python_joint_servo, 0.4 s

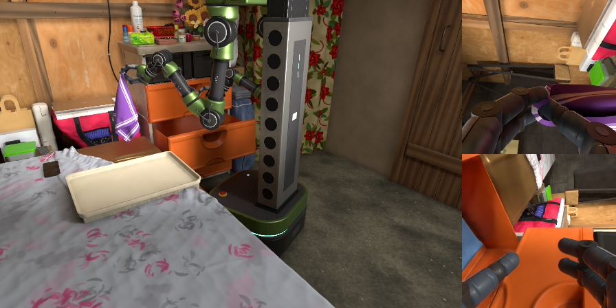R joints 0 -18 131 22 -89 -40, 471 -91 706, 69 66 -31, 22 21 95, 39, tips 0 -29 145, 12 28 146, -12 27 146. L joints 20 1 143 5 -96 -5, 557 367 915, 97 22 -3, -3 0 -100, 0, tips 0 7 145, 12 0 145, -12 -4 147. Torso joints 368. Base. Camera -750 1358 1192, 52 -75 -41, -82 -57 0
right.servo_j([0.007, -0.310, 2.286, 0.379, -1.552, -0.695])
right.gripper.move(0.039)
right.move_thumb(0.000, -0.029, 0.145)
right.move_index(0.012, 0.028, 0.146)
right.move_middle(-0.012, 0.027, 0.146)
left.servo_j([0.353, 0.026, 2.496, 0.091, -1.682, -0.079])
left.gripper.move(0.000)
left.move_thumb(0.000, 0.007, 0.145)
left.move_index(0.012, 0.000, 0.145)
left.move_middle(-0.012, -0.004, 0.147)
torso.move(0.368)
base.move(0.000, 0.000, 0.000)

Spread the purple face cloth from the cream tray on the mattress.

right.servo_j([0.006, -0.313, 2.290, 0.378, -1.551, -0.695])
right.gripper.move(0.040)
right.move_middle(-0.012, 0.028, 0.146)
left.servo_j([0.357, 0.024, 2.500, 0.095, -1.682, -0.082])
left.move_thumb(0.000, -0.020, 0.128)
left.move_index(0.012, 0.020, 0.134)
left.move_middle(-0.012, 0.020, 0.134)
base.move(-0.021, 0.017, 0.085)
